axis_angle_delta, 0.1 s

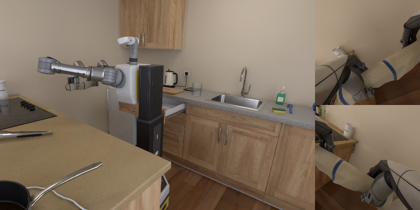R 624 -90 1054, 7 13 -99, 100 0 7, 29, tips 15 26 133, 25 72 136, 6 70 135, -11 72 131. L 626 86 1053, 6 -13 -99, -100 1 -7, 30, tips 15 -27 134, 25 -73 135, 7 -72 135, -11 -73 132. Base. Camera -799 1186 1400, 45 -85 -28, -88 -48 4

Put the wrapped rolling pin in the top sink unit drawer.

right position: 0.0 0.0 0.0; rotation: 0.01 0.31 0.95 0.1; gripper: 1.4; thumb: 0.1 1.7 -0.4; index: -0.1 -1.1 -0.3; middle: 0.0 -0.5 -0.1; ring: 0.0 -0.2 0.0
left position: 0.0 -0.1 0.0; rotation: 0.51 0.05 -0.86 0.3; gripper: 1.5; thumb: 0.2 -2.3 -0.6; index: -0.1 1.4 -0.4; middle: 0.0 0.7 -0.3; ring: 0.0 0.4 -0.1
base: 0.5 -0.4 -2.3
